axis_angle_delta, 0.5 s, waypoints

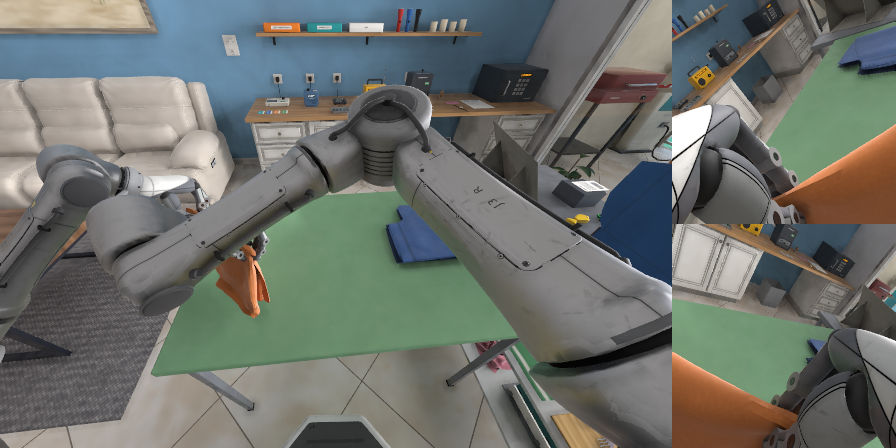R 461 191 253, 16 -1 -99, 78 -60 14, 3, tips 16 35 135, 25 53 135, 8 55 137, -11 50 130. L 576 341 252, 6 -16 -99, -78 60 -14, 4, tips 16 -34 135, 26 -53 135, 9 -54 136, -11 -53 132. Base. Camera 135 3 636, 73 -1 -68, -2 -100 0

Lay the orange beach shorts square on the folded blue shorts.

right position: 0.1 0.0 0.0; rotation: 0.36 0.74 -0.57 0.2; gripper: 0.0; thumb: 0.6 4.2 -1.9; index: -0.7 -2.3 -1.2; middle: -0.3 -1.5 -0.8; ring: 0.1 -0.3 -0.1
left position: 0.2 0.0 0.0; rotation: 0.37 0.72 -0.58 0.2; gripper: 0.0; thumb: 0.6 -4.2 -1.9; index: -0.7 2.1 -1.0; middle: -0.4 1.3 -0.8; ring: 0.0 0.2 -0.1
base: 5.1 1.5 -12.7
